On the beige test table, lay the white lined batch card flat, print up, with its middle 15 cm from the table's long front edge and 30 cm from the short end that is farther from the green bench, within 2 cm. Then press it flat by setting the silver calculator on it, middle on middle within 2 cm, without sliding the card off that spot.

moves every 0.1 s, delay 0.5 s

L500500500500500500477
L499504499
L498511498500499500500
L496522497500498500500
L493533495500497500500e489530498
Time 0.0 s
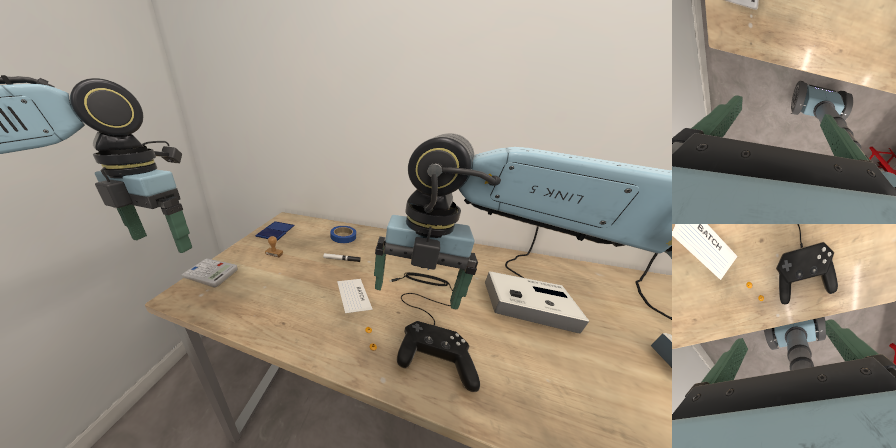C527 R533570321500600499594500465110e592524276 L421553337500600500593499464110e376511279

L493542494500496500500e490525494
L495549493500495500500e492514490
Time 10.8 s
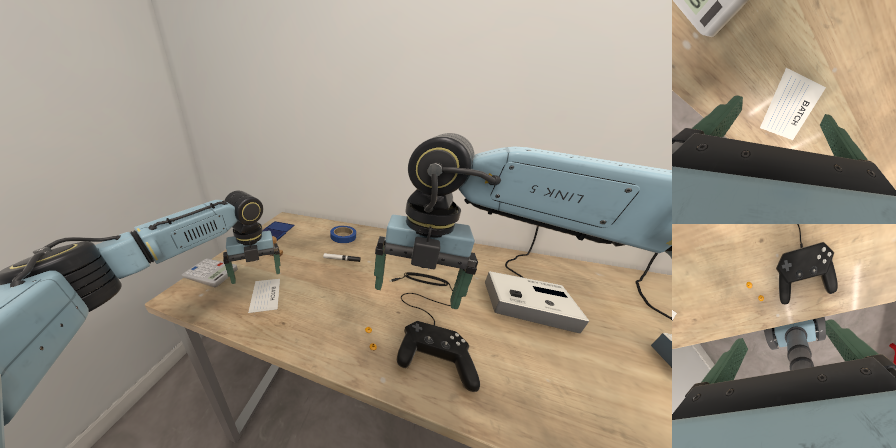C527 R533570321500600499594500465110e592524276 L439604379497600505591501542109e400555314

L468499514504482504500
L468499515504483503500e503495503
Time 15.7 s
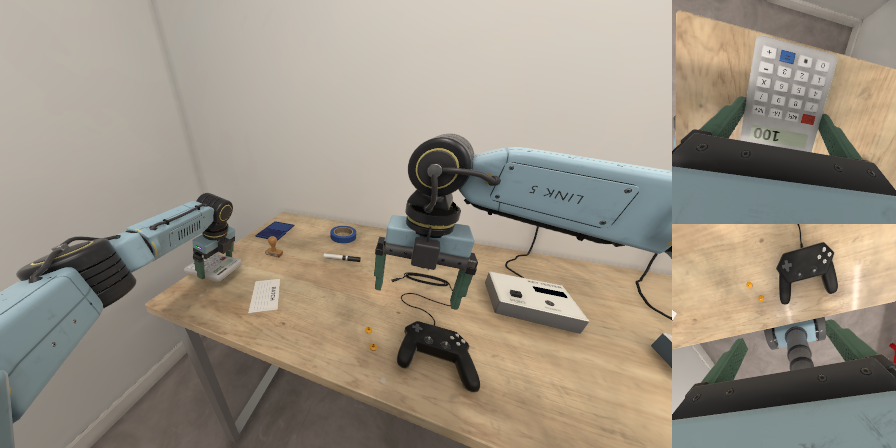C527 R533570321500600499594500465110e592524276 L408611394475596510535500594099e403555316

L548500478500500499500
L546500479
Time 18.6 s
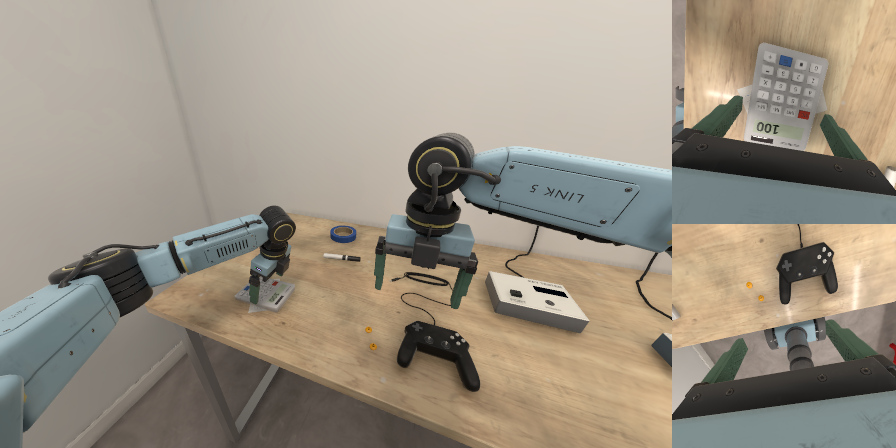C527 R533570321500600499594500465110e592524276 L451608373476597509535501594109e409559318

L499481477e488480494
Re500501500 L499488484e492484495
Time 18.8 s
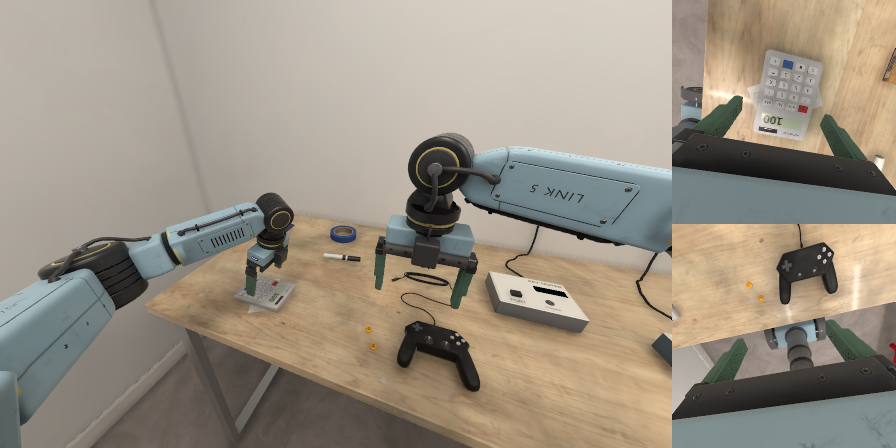C527 R533570321500600499594500465110e592524276 L451596368476597509536500593109e406553318

L499494491e496490497
hold
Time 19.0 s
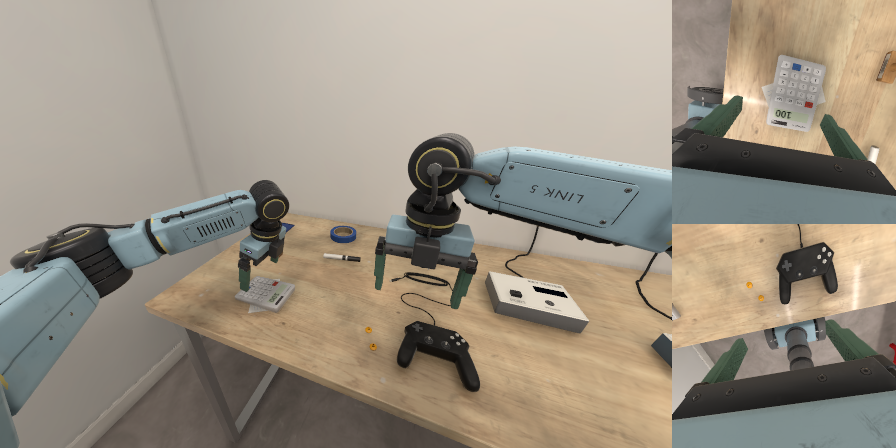C527 R533570321500600499594500465110e592524276 L450590363476596510536500593109e401546316

hold
hold
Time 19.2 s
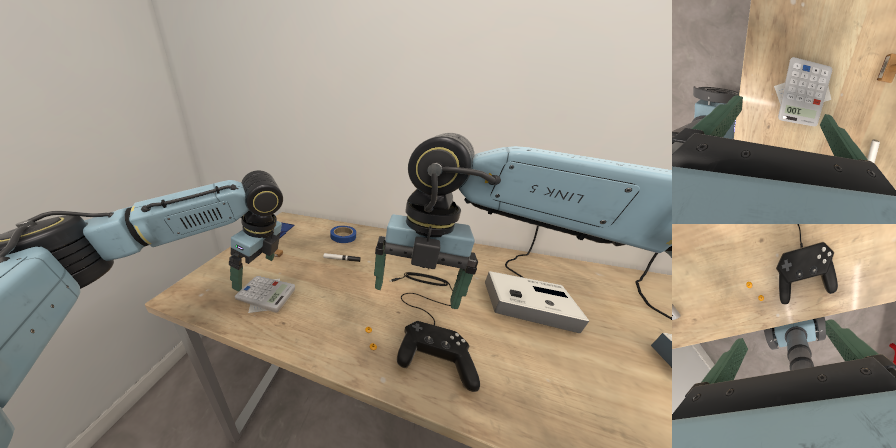C527 R533570321500600499594500465110e592524276 L450586357476596510536500593109e399542315

hold
hold
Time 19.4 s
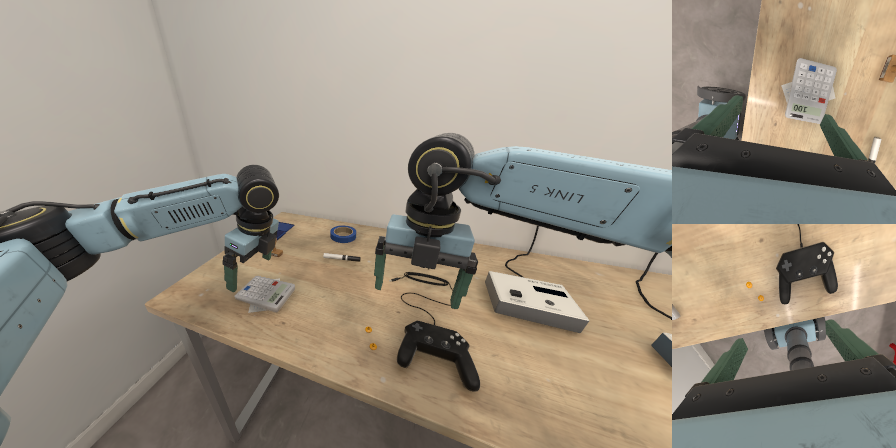C527 R533570321500600499594500465110e592524276 L450583354475596509536500593109e398539314

hold
hold
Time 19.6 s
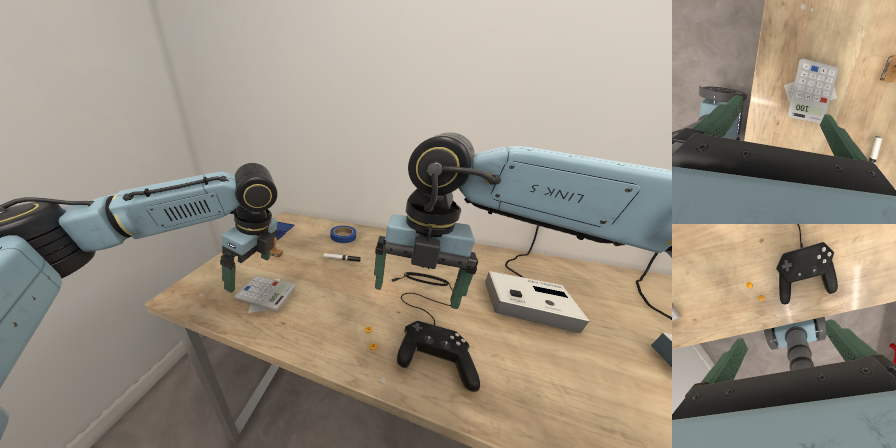C527 R533570321500600499594500465110e592524276 L450583353475597509536500593109e398539314

hold
hold
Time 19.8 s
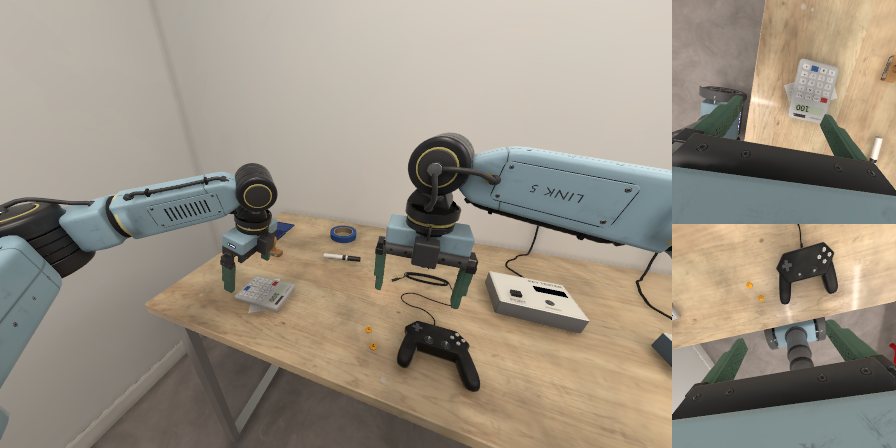C527 R533570321500600499594500465110e592524276 L450583353475597509536500593109e398539314

hold
hold
